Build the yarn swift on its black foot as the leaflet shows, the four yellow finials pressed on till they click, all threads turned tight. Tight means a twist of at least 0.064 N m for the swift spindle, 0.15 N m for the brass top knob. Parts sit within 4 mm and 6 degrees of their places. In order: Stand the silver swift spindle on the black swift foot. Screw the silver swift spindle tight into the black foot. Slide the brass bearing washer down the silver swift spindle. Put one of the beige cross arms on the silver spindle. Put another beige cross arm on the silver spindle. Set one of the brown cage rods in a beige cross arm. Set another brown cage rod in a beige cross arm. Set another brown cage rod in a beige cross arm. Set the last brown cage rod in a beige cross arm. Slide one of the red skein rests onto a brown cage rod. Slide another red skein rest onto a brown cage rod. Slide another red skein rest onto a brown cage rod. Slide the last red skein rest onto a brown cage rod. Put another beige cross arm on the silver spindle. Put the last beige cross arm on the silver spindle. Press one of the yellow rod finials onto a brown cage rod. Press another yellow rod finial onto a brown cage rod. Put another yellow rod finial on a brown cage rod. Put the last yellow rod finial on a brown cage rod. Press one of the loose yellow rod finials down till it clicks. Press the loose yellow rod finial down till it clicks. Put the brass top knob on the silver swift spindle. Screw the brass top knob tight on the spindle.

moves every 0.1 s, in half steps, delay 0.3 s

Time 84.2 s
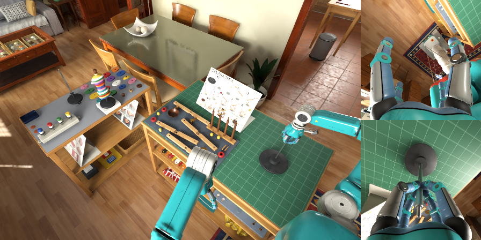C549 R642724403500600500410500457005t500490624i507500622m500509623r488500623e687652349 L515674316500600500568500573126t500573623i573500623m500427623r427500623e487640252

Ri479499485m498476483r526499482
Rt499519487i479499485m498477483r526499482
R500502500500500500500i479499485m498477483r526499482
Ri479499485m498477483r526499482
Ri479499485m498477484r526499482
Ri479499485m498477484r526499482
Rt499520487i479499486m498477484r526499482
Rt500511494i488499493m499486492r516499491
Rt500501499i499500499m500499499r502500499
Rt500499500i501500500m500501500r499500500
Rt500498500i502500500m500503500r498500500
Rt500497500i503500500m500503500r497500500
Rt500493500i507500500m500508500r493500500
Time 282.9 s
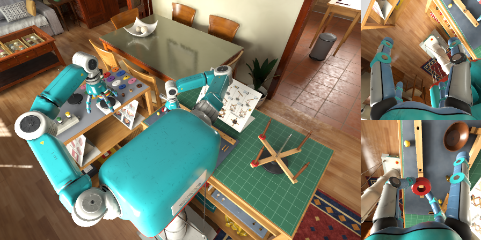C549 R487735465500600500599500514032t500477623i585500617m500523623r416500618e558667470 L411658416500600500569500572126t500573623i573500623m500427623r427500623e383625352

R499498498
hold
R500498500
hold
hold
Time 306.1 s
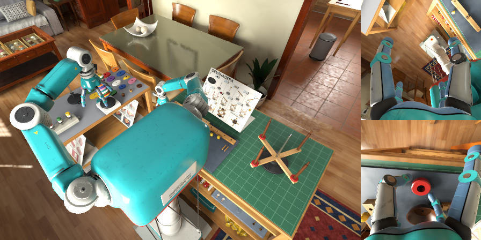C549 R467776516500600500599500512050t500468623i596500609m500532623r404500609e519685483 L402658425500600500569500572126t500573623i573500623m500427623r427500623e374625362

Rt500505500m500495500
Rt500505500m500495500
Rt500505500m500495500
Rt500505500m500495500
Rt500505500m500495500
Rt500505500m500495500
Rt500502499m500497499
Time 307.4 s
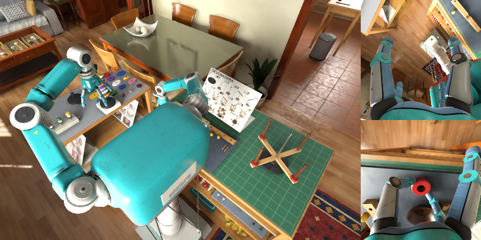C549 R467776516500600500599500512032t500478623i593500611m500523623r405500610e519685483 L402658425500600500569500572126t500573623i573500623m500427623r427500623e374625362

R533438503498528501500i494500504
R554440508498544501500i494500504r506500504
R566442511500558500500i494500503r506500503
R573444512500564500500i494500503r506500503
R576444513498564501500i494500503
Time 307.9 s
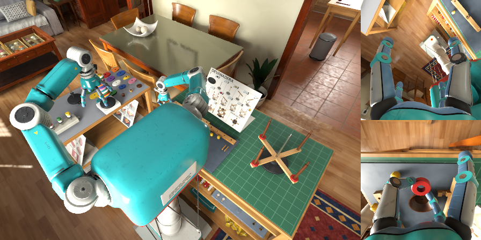C549 R472763517499600500600501497031t500478623i585500617m500523623r416500617e529673485 L402658425500600500569500572126t500573623i573500623m500427623r427500623e374625362

R573446512498562501500i495500502r504500502
R573444512500562500500
R573444512500564500500
R574444513498564501500
R574446513498564501500
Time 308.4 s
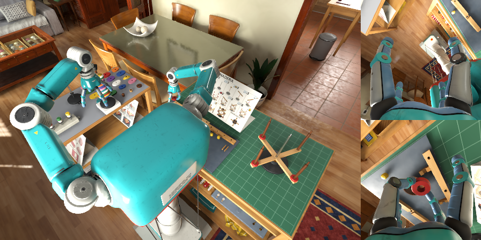C549 R490749521499600500584501447031t500478623i577500621m500523623r422500621e543664482 L403658425500600500569500572126t500573623i573500623m500427623r427500623e374625362

R574444513500564500500
R573444512499562498500
R573444512497562499500
R574446513500564500500
R574446513500564500500
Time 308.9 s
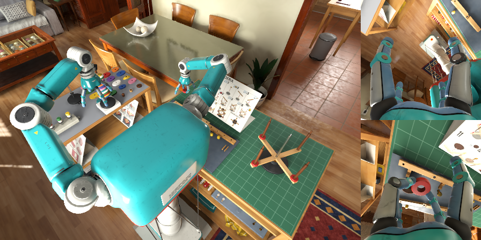C549 R510735525499600501538501408031t500478623i575500622m500523623r424500622e555652476 L403658425500600500569500572126t500573623i573500623m500427623r427500623e374625362

R573444512500564500500
R573444512500562500500
R573444512500562500500
R572448513500560500500
R559458510500550500500
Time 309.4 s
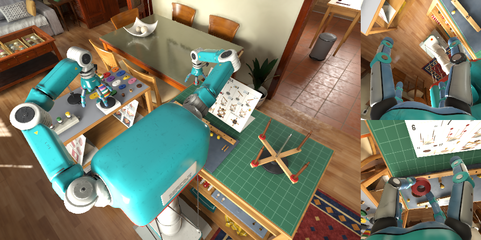C549 R530720529500600500479500402031t500478623i575500622m500523623r424500622e563642469 L403658425500600500569500572126t500573623i573500623m500427623r427500623e374625362

R544468507500536500500
R521482502500520500500
R507492501
hold
hold
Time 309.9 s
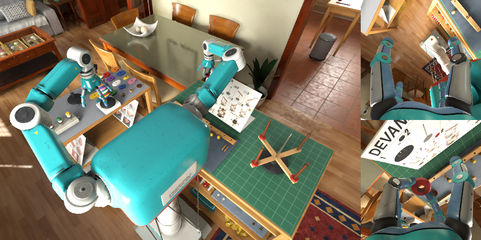C549 R546708532500600500435500424031t500478623i575500622m500523623r424500622e567637464 L403658425500600500569500572126t500573623i573500623m500427623r427500623e374625362

hold
hold
B499500500
B494500500
B487500501
B481500501
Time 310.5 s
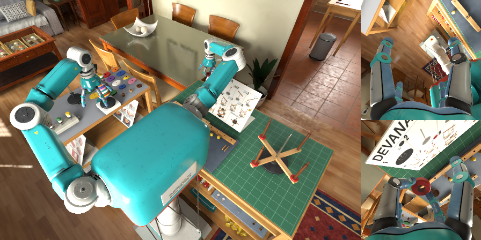C549 R547708532500600500433500426031t500478623i575500622m500523623r424500622e567637464 L403658425500600500569500572126t500573623i573500623m500427623r427500623e374625362

B475500501
R504496495 B469500502
B463500502
B457500502
B451500503
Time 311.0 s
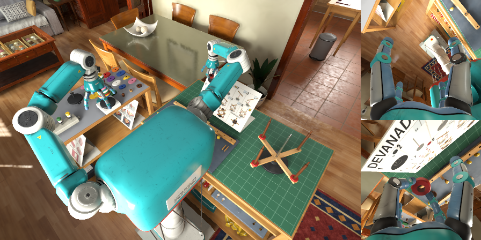C549 R553708527500600500433500426031t500478623i575500622m500523623r424500622e573637459 L408658420500600500569500572126t500573623i573500623m500427623r427500623e380625356

B447500503
B442500503
B438500503
B435500504
B432500505
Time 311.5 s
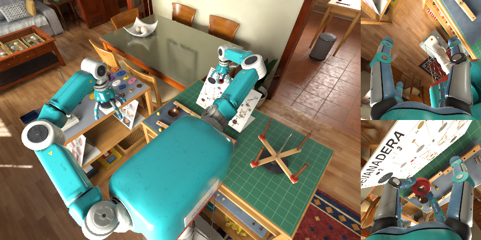C549 R568708511500600500433500426031t500478623i575500622m500523623r424500622e590637442 L425659404500600500569500573126t500573623i573500623m500427623r427500623e397625338

B428500504
B429500503
B428500504
B428500505
B426500504
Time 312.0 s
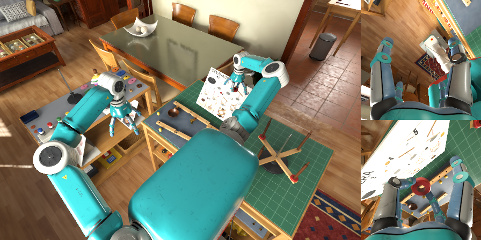C549 R589709491502600499434500425031t500478623i575500621m500523623r424500622e617634415 L446660382502600499568500574126t500573623i573500623m500427623r427500623e423624311

B428500501
B431500503
B433500503
B436500503
B439500503
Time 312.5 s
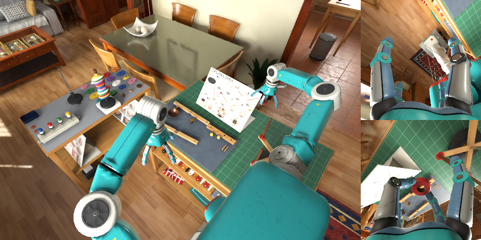C549 R623706460499600501435500424031t500478623i575500621m500523623r424500622e643637393 L482657348500600501567500574126t500573623i573500623m500427623r427500623e453625285

B442500504
R492506506 B447500504
B452500504
B457500503
Rt500509496m500490497 B463500503
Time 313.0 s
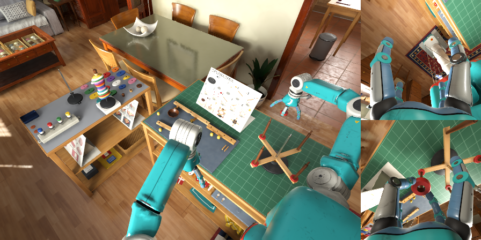C549 R647707438500600500435500424031t500478623i575500621m500523623r424500622e668637372 L506657326500600501567500575126t500573623i573500623m500427623r427500623e479626262

B469500503
B475500503
Rm500488496 B481500502
B487500502
hold
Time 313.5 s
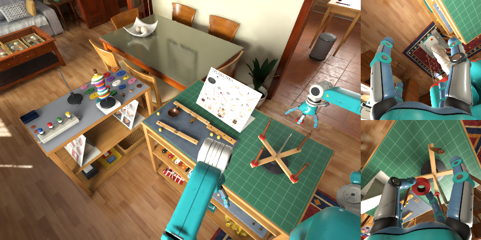C549 R663707423500600500436500423032t500479623i575500621m500524623r424500622e686637356 L524657310500600501566500575126t500573623i573500623m500427623r427500623e498626245

hold
hold
hold
hold
hold
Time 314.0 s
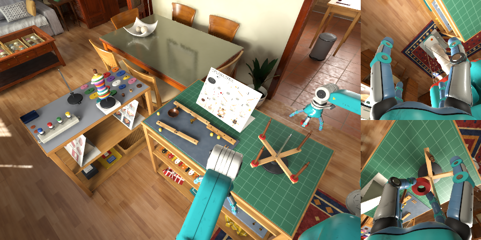C549 R665707421500600500436500423032t500479623i575500621m500524624r424500622e688637354 L526658307500600500566500575126t500573623i573500623m500427623r427500623e500626242

hold
hold
R512502485500490500500
R525504469500480500500
R531508459500474500500
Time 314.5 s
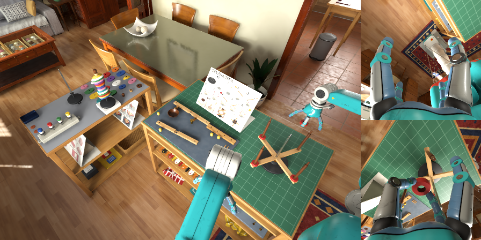C549 R665707421500600500436500423032t500479623i575500621m500524624r424500622e688637354 L526658307500600500566500576126t500573623i573500623m500427623r427500623e500626242

R529516460500474500500
R520524474500482500500
R510528488498492501500
R504520495
hold
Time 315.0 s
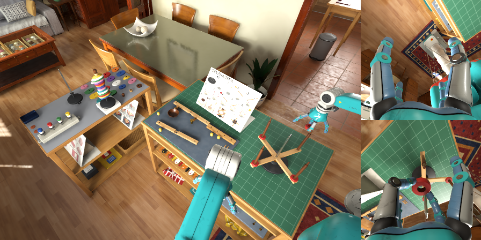C549 R671709413500600500452500412032t500479623i575500621m500524624r424500622e692632348 L526658307500600500566500576126t500573623i573500623m500427623r427500623e500626242

Rt500507497m500487495
hold
hold
hold
hold
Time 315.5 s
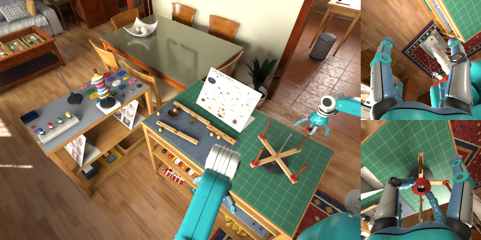C549 R672712412500600499454499411032t500479623i575500621m500524624r424500622e692632349 L526658307500600500566500576126t500573623i573500623m500427623r427500623e500626242

R502504499
R502506499
hold
hold
R499502498
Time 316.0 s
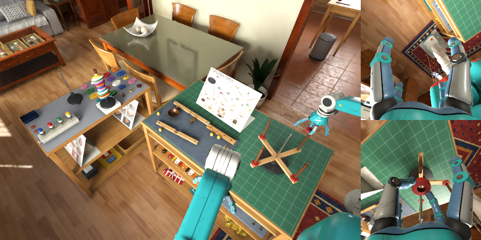C549 R672713412500600500454499411032t500478623i575500621m500523623r424500622e692632349 L526658307500600500566500576126t500573623i573500623m500427623r427500623e500626242

hold
R503502501
R511502503
R518502504
R519502506498500501500
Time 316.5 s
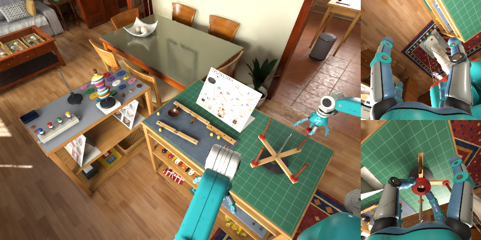C549 R672713412500600499454499411032t500478623i575500621m500523623r424500622e692632349 L526658307500600500566500576126t500573623i573500623m500427623r427500623e500626242

R519502506
R519504506498498501500
R516504505
R508508503
R503512501
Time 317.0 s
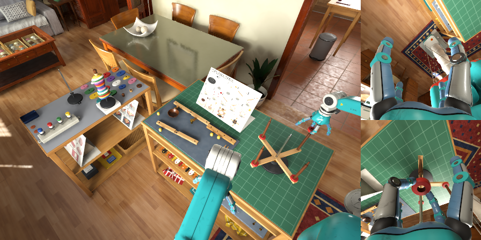C549 R676713414499600499454498411032t500478623i575500621m500523623r424500622e692633349 L526658307500600500566500576126t500573623i573500623m500427623r427500623e500626242

R502516499
R502518499
R501522497
R502524499
R500522500
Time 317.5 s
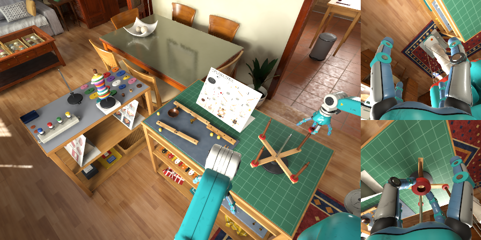C549 R678716415499600498454498411032t500478623i575500621m500523623r424500622e691635351 L526658307500600500566500575126t500573623i573500623m500427623r427500623e500626242

R500520500
R500518500
R499518498
R501528497504500498500
R501532497509500504500
